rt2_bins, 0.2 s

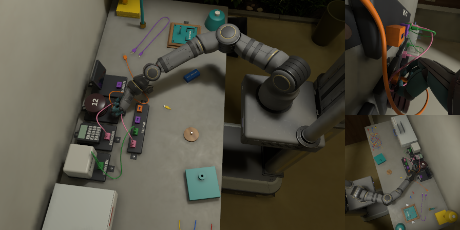R 696 125 35, 81 8 -58, 0 99 14, 5, tips 15 27 90, 15 52 92, 5 36 60. Base. Camera 437 622 1047, 2 -44 -90, -99 -12 4

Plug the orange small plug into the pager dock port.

0 128 128 136 115 134 128 233 129 127 128 128 128 128 128 128 128 128 128 128
